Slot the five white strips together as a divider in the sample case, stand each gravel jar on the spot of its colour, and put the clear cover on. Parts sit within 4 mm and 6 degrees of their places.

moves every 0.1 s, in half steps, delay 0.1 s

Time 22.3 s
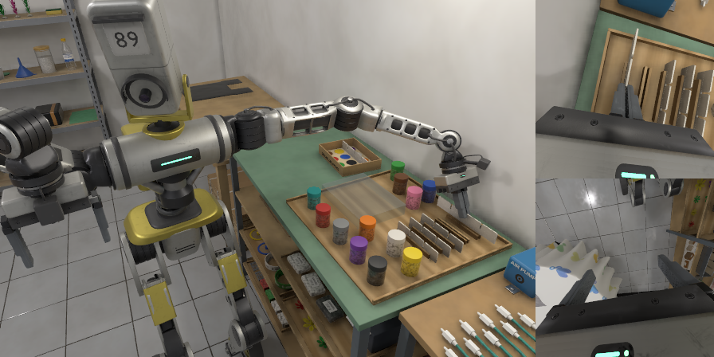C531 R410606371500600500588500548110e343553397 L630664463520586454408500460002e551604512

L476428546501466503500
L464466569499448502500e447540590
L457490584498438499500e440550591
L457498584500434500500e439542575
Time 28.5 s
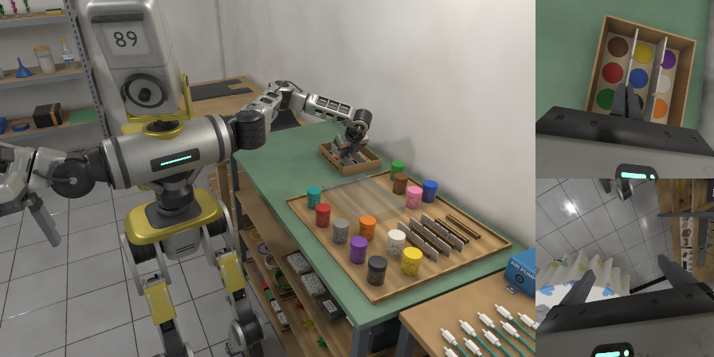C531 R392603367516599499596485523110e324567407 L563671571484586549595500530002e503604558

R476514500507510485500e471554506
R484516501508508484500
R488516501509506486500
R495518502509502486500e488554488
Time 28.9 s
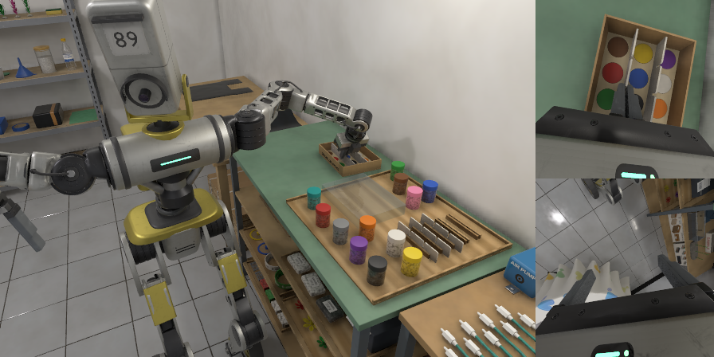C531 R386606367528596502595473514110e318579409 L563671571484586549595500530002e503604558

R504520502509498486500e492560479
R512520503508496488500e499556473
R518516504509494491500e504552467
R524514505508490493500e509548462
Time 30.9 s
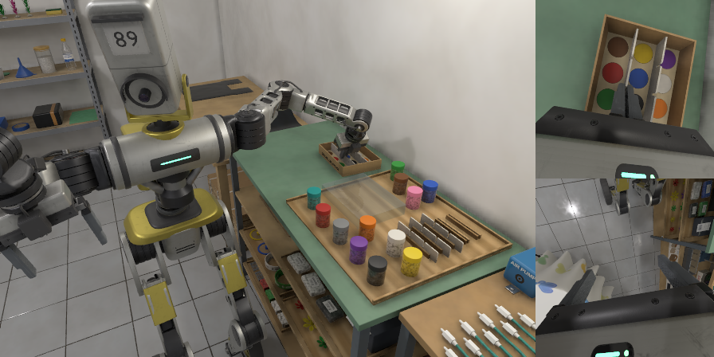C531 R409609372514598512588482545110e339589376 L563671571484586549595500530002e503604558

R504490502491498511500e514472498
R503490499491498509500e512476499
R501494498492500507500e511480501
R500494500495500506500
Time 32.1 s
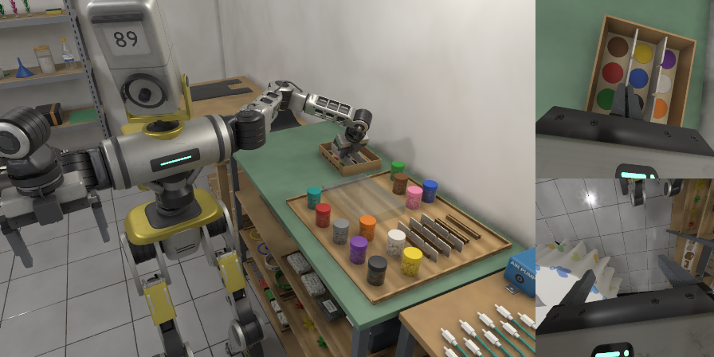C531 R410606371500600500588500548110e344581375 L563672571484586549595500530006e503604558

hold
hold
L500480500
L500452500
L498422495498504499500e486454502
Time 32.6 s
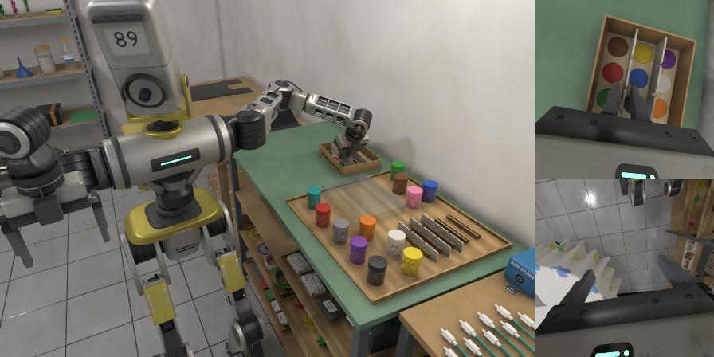C531 R410606371500600500588500548110e344581375 L563670571484586549595500530018e503604558

Re498496504 L500404485497512501500
L505418460495532502500
L506450434493550501500
L506472421493560501500
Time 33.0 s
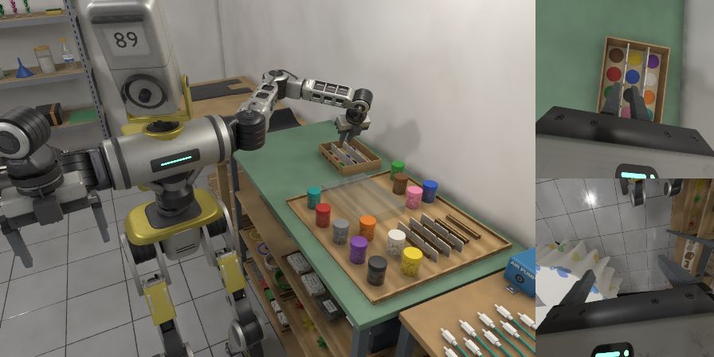C531 R410606371500600500588500548110e344580375 L563652566490587548598501519018e500595559

L507482417492564503500
L506484415490564502500e485504504
L504484414490562502500e487508505
L502482415489562504500e494518504
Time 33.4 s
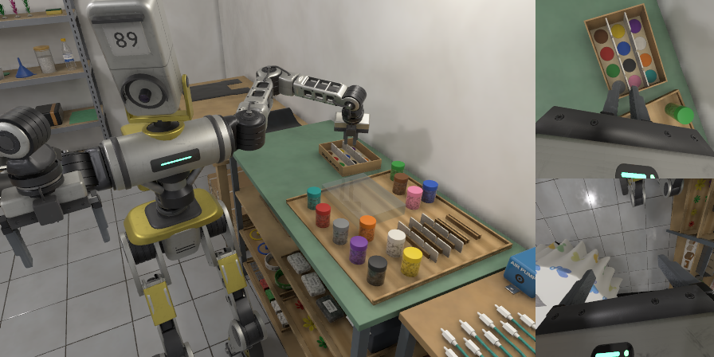C531 R410606371500600500588500548110e344580375 L565647548511590543596502472018e495593560

L499482416491564505500e499520502
L495484416493564506500e502512501
L489484414495562506500e506506501
L486482412494562508500e514504498
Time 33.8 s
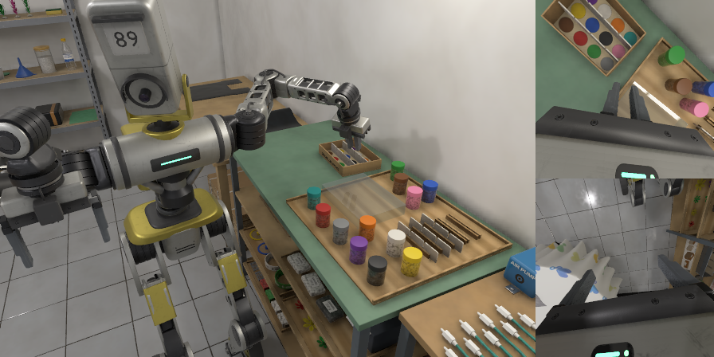C531 R410606371500600500588500548110e344580375 L564643530525593528572502430018e495596560

L485482414494564508500e520506496
L482484415496564509500e527508495
L479484416496562509500e533504491
L477482417498562510500e541506488
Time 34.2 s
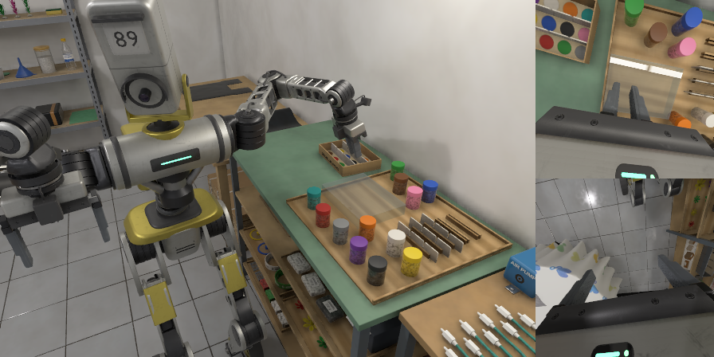C531 R410606371500600500588500548110e344580375 L562640513529595513536502407018e499597559

L472482417500564509500
L469482415500564509500e551494480
L466482416502562510500e557490476
L465482418502562510500
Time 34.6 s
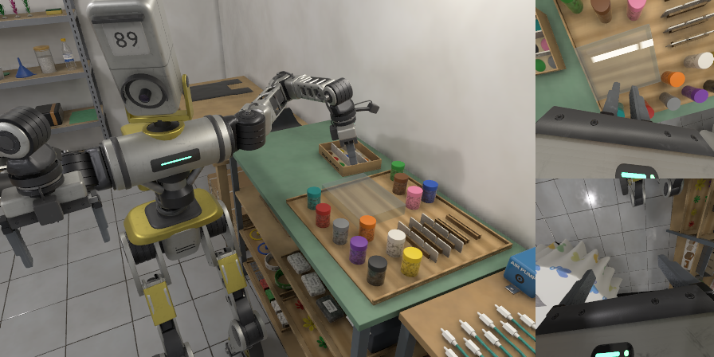C531 R410606371500600500588500548110e344580375 L555635492524597498483502402018e509597556

L463482419502562510500
L460482420505562509500
L459484422506562507500
L471488445502544505500
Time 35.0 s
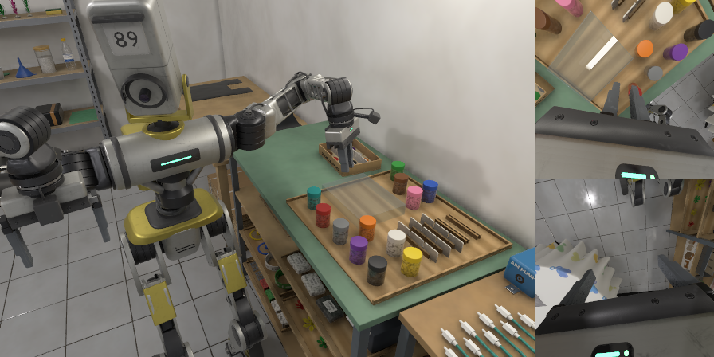C531 R410606371500600500588500548110e344580375 L547631474515599491439502421018e525596547

L489494477501518503500
hold
hold
hold
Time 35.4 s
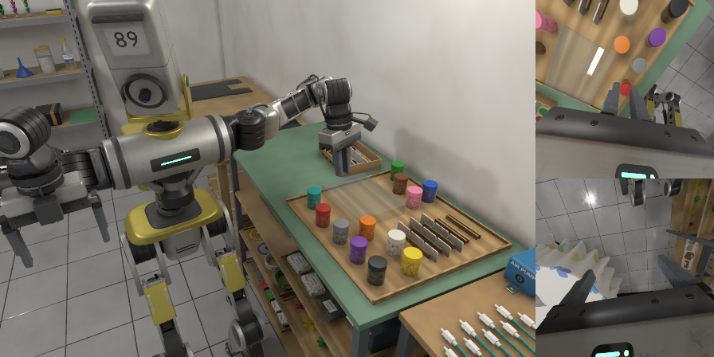C531 R410606371500600500588500548110e344580375 L543630467511599491424502435018e533597541

hold
L478492466503526503500
L459484432506554505500
L449484419507564503500
L447482423508564502500
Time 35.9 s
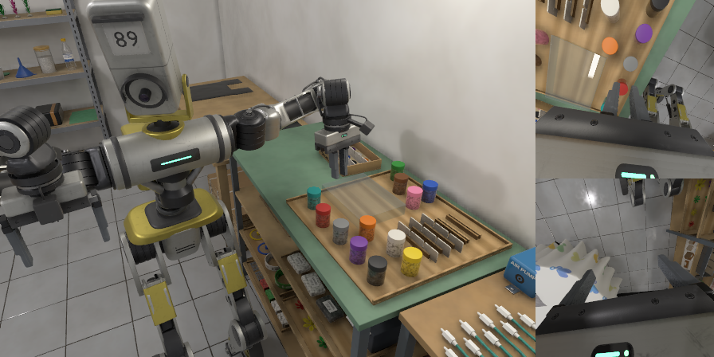C531 R410606371500600500588500548110e344580375 L539628460507599491413502451018e541598532

L448482427508562502500
Re500500500 L451484429508562502500e541510373
L456486438508564502500e522492396
L463486447506564501500e512484417
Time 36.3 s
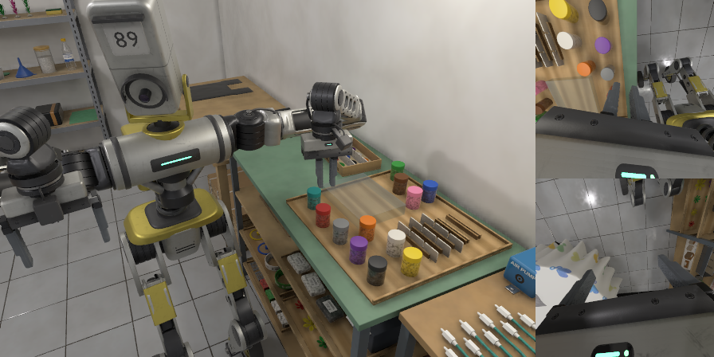C531 R410606371500600500588500548110e344580375 L528624443502600495400502497018e554603503

L471490458504564502500e504484438
L476492467504564502500e501482454
L482496476503564499500e499476473
L488496483502564501500e498472490
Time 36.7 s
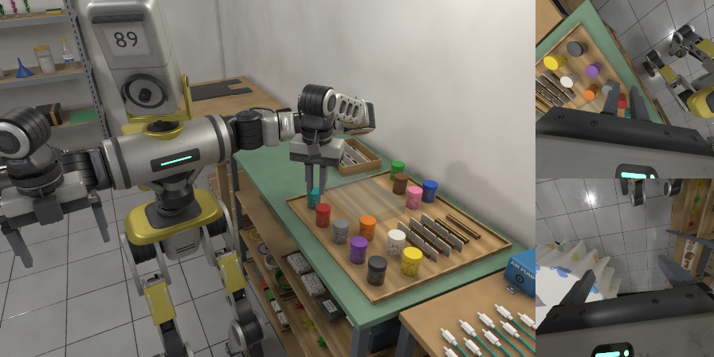C531 R410606371500600500588500548110e344580375 L522622434500600499408501539018e555599488

L495498491500564500500e497472503
L499500497500564500500e499478513
L500500500500564500500
L500500500500564500500
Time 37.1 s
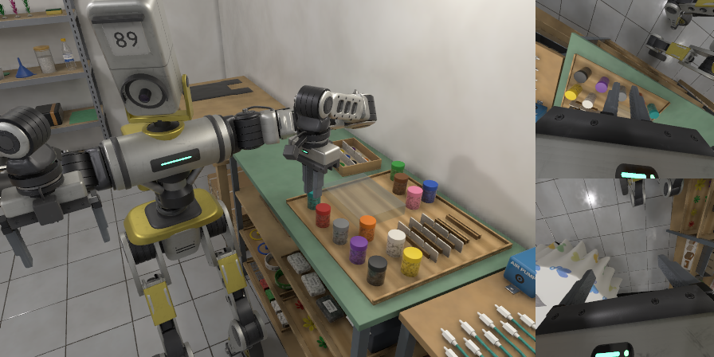C531 R410606371500600500588500548110e344580375 L519621431500600500437500578018e555593488

L500500500500564500500e500500500
L500500500500564500500
L500500500500564500500
L500500500500564500500e499496502
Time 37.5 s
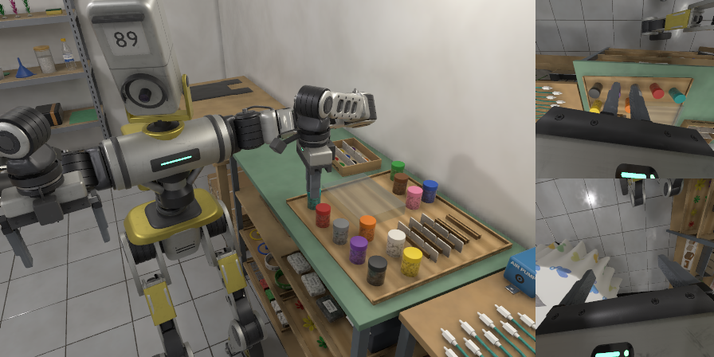C531 R410606371500600500588500548110e344580375 L519621431500600500486500599018e555593488

L500500500500564500500
L500500500500564500500e500496504
L500500500500564500500
L500500500500564500500
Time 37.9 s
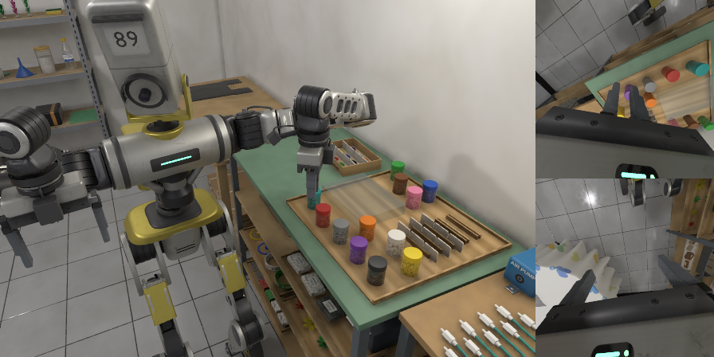C531 R410606371500600500588500548110e344580375 L519621431500600500529500596018e555593488

L500500500500564500500
L500500500500564500500
L500500500500558500500e499496502
L500500500500550500500
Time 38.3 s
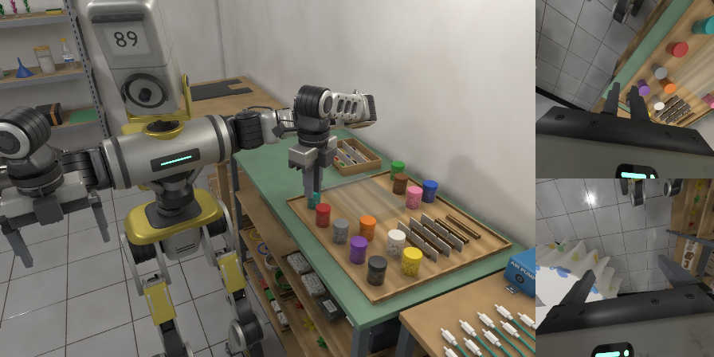C531 R410606371500600500588500548110e344580375 L519621431500600500574500567018e555594487

L500500500500530500500e498492504
hold
hold
hold
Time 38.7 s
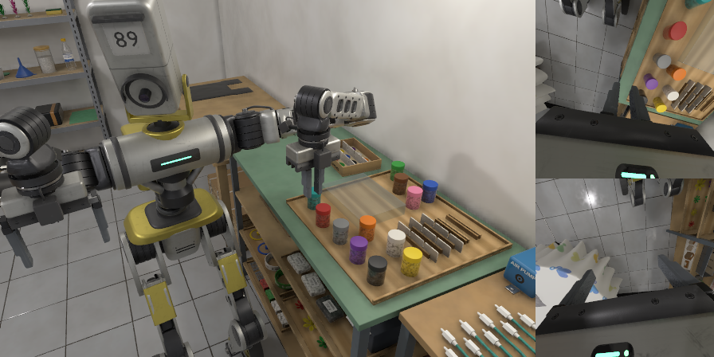C531 R410606371500600500588500548110e344580375 L519621431500600500588500547018e555593488

B500500502
B500500506
B500500513
B500500520
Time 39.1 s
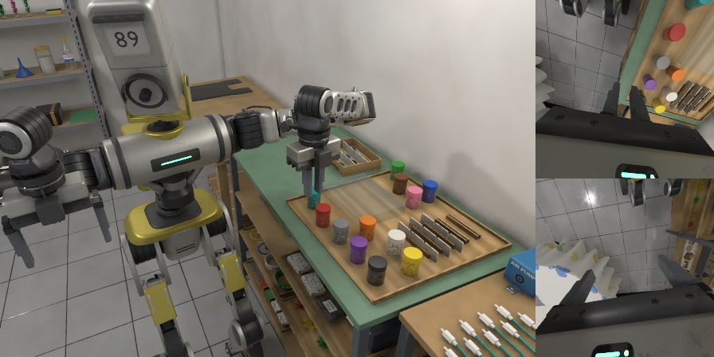C531 R410606371500600500587500548110e345580375 L520621432500600500588500548018e555593489

B500500526
R502500501 L502500501 B500500532
B500500539
B500500545
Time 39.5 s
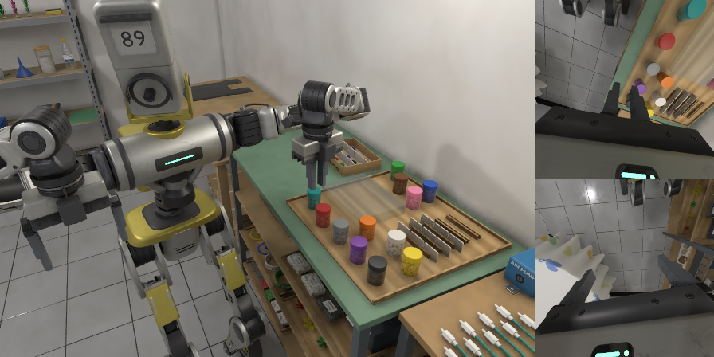C531 R420606370500600500583500556110e352580369 L523621441500600500583500556018e553593499

L499500502 B500500551
B500500556
B500500560
B500500565
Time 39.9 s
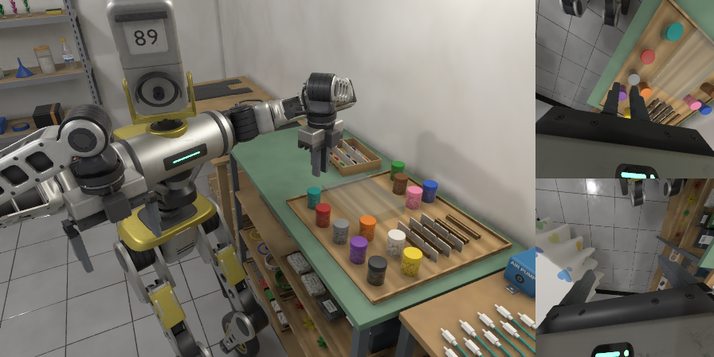C531 R436606371500600500573500569110e369580359 L527621457500600500573500569018e547593518

B500500569
R502500501500498500500 B500500573
B500500576
B500500579
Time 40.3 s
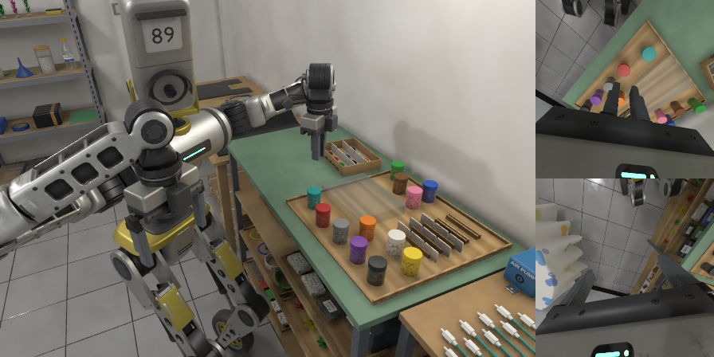C531 R458606375500600500555500583110e394580349 L527621479500600500556500583018e535593542

B500500581
L499500502 B500500582
B500500583
B500500583
